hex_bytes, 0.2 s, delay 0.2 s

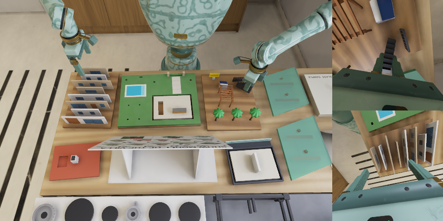R -347 689 627, 1 100 1, -4 1 -100, 110. L 356 822 592, 0 100 0, 59 0 81, 22. Base. Camera 878, -1 87 49, 100 2 0

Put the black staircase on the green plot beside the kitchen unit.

8008008008008008000008B771D65B80C7FF8F8FF2800800800
